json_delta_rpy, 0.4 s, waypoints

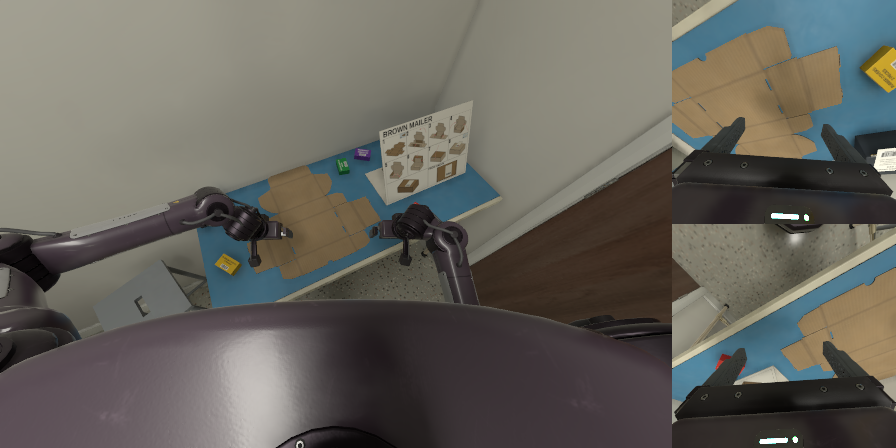R 433 -183 143, 31 5 -95, 0 100 5, 110. L 439 200 142, 31 -6 -95, 3 100 -5, 110. Base. Camera 120 0 797, 48 -1 -88, -2 -100 0

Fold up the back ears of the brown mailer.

{"right": {"position": {"x": -0.5, "y": 1.1, "z": 0.3}}, "left": {"position": {"x": -0.5, "y": 1.1, "z": 0.0}}, "base": {"forward": 18.7, "left": -25.9, "turn_left": 4.8}}
